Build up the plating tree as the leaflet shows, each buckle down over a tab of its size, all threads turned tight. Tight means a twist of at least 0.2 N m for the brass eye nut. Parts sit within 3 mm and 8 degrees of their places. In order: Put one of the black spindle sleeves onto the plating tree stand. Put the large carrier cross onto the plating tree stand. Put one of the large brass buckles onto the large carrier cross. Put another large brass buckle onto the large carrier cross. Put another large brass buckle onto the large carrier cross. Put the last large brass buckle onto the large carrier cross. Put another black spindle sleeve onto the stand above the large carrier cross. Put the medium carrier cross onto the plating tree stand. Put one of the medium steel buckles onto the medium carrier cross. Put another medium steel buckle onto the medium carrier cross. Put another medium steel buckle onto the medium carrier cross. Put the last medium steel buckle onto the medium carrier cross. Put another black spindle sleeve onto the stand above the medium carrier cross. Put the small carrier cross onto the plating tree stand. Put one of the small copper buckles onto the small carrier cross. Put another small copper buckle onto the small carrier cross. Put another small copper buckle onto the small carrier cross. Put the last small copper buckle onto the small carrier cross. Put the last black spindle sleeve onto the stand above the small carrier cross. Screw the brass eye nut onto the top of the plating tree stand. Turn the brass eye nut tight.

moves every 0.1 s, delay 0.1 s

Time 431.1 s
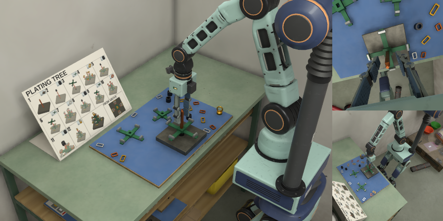C538 R513755570499600501562500579045e566627535

R500456513500504499500
R501474532499509499500
R501494547499514500500
R502511552500516500500
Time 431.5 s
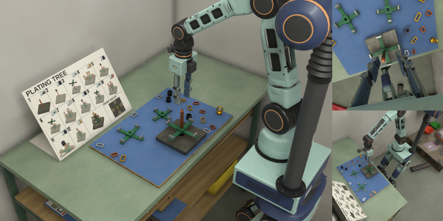C538 R514739579499600500569500573045e572623530

R503520551500516500500
R502525550500516500500
R502528549501517500500
R502529547501517500500
